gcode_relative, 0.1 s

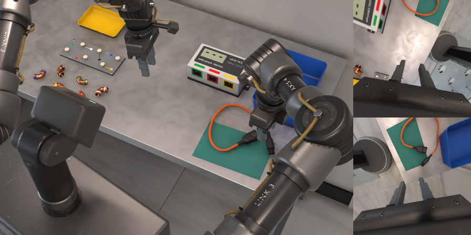R 594 -104 186, 2 2 -100, 100 7 2, 36. L 576 263 196, -5 -12 -99, -94 -34 9, 36. Camera -154 -491 1400, 43 40 -81, 62 -78 -5

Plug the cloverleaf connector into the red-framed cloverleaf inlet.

T1 G91 G1 X8.9 Y2.3 Z-8.3 A0.1 B0.3 C-4.1 S35.6
T2 G91 G1 X0.3 Y-1.7 Z-3.8 A-0.5 B-0.2 C-3.3 S36.2
